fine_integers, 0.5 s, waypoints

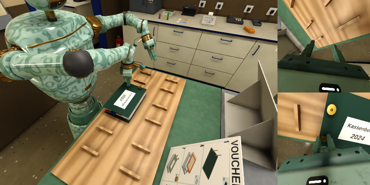R 394 110 79, 0 0 -100, 43 -90 0, 21. L 469 335 152, 52 -17 -84, -53 71 -47, 59. Base. Camera 701 -408 609, -29 63 -72, 90 43 2
39407,11000,7939,-30637,-6915,-14,2066,46876,33457,15192,-9311,24795,-4862,5947,0,0,0

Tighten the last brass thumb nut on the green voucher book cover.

39359,10726,7789,-30297,8697,7,3266,46885,33412,15214,-9308,24796,-4856,5947,-1,-10,1
